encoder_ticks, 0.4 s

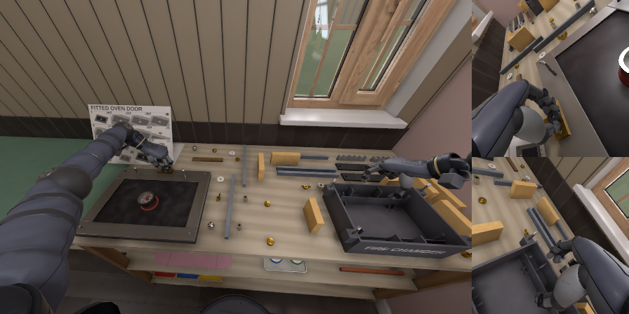R joints 53 81 -49 101 97 -61 -20, 508 -401 185, 0 0 -100, 82 57 0, 63, tips 15 8 124, 23 86 126, 6 86 125, -10 40 66, -21 39 60. L joints 68 45 -64 34 110 -88 -99, 596 427 59, 0 0 -100, -12 99 0, 15, tips 14 -32 124, 25 -62 126, 7 -64 126, -10 -43 56, -22 -42 51. Torso joints 659. Base. Head 8 42. Camera 133 12 597, 73 11 -67, 14 -99 0
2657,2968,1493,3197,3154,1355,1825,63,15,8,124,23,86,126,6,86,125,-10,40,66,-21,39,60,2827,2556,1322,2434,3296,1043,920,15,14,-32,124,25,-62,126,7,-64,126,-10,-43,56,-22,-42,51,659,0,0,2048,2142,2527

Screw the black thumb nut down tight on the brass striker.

2656,2968,1493,3197,3154,1355,1825,63,15,7,124,23,86,126,6,86,125,-10,40,66,-21,39,60,2827,2558,1320,2437,3294,1043,923,22,15,-29,124,26,-66,126,7,-68,126,-11,-43,56,-22,-42,50,659,0,0,2048,2141,2527
